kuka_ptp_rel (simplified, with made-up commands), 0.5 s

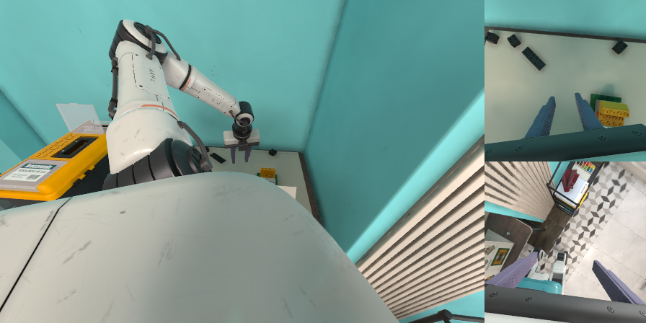R joints 133 39 -97 110 -51 98 -108, 343 -144 419, 0 0 -100, 0 -100 0, 128. L joints 25 112 -64 104 -98 49 90, 258 664 115, 4 30 -95, 99 -13 0, 45. Torso joints 377. Base. Head 73 40. Camera 94 81 606, 22 74 -64, 96 -29 0

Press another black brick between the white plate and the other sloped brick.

L: PTP_REL {A1 -0.47, A2 -4.05, A3 -9.03, A4 -20.94, A5 7.65, A6 -6.57, A7 -5.84}
